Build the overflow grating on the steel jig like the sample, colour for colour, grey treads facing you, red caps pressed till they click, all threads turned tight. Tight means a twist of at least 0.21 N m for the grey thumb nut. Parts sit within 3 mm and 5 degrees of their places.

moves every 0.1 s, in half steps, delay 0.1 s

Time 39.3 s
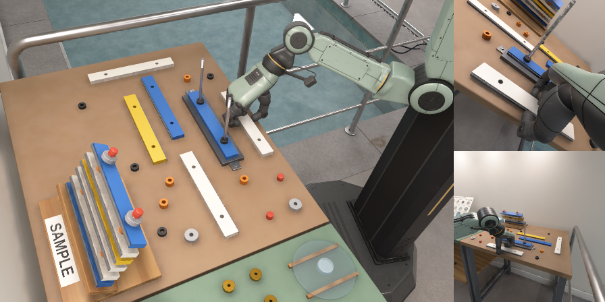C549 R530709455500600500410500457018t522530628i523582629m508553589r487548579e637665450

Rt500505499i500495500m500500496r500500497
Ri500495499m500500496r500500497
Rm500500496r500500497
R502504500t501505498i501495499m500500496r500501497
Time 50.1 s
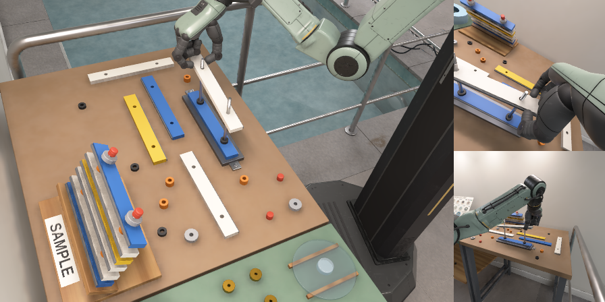C549 R498676470508598483410500457015t522532628i523580630m508552584r487548575e589659468

Rm500500496r500501497
R502502500
R502504500m500500496r500501497
R502506500
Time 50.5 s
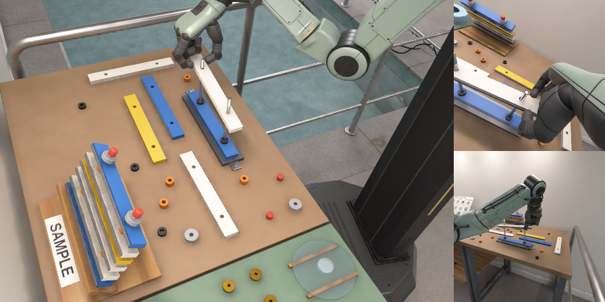C549 R498676470508598483410500457015t522532629i523580631m508552579r487549571e589659468

R502510500
R502514500m500502499r500501498
R502516500
R502518500
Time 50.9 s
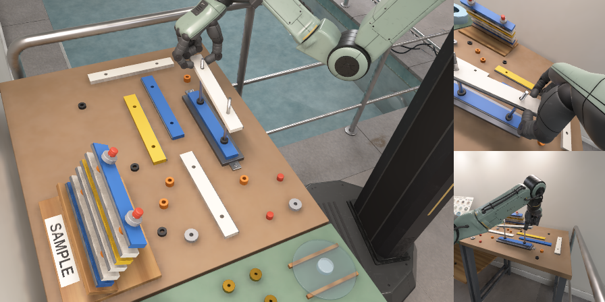C549 R498676470508598483410500457015t522532628i523580630m508553576r487550569e590659468

R502520500r500501500
R502522500
hold
hold
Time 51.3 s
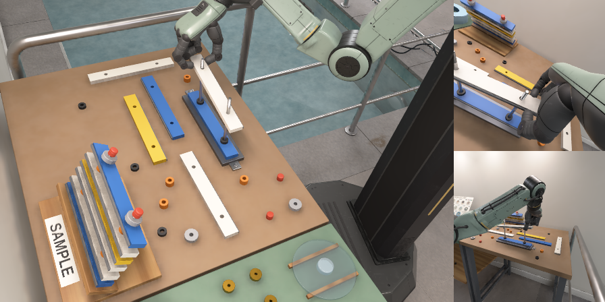C549 R498677470507598483410499457016t523532628i523580630m508554576r487551568e590659468

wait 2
R502518500
R502520500
R502522500
R502524500
